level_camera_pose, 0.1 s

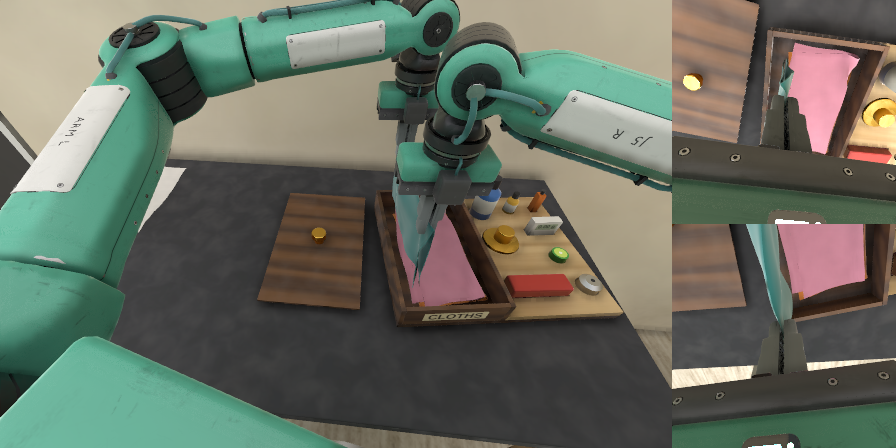R 130 316 305, -2 100 0, 100 2 0, 2. L 127 318 500, 0 100 1, 100 0 -1, 2. Base. Head 20 46. Camera 517, 0 72 69, 100 0 0
R533579326498600500600502500002 L532579375500600501600500499002 B500500500 E500500

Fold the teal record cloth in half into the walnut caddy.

R532580326498600500600502500000 L532581375500600501600500499000
